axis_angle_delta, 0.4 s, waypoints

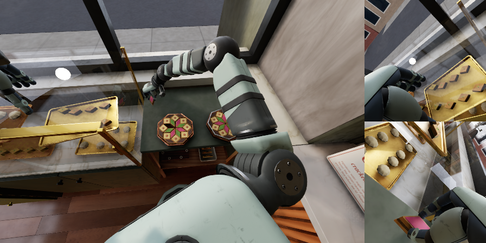R 627 -131 61, 1 -1 -100, 62 79 0, 10, tips 13 24 105, 13 55 106, 6 36 58, -8 35 51. L 471 167 393, 0 0 -100, -100 0 0, 81, tips 13 10 103, 18 -89 104, 3 -89 105, -11 -90 102. Base. Head -30 58. Camera 115 -34 615, 46 -26 -85, -50 -87 0

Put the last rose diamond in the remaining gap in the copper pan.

right position: -10.5 -1.0 0.3; rotation: -0.01 0.01 1.00 28.8; gripper: 0.0; thumb: 0.1 0.5 -0.1; index: 0.1 -0.5 -0.1; middle: 0.0 0.0 0.1; ring: 0.0 0.0 0.0
left position: 0.0 -0.1 0.0
base: 0.0 0.0 0.0
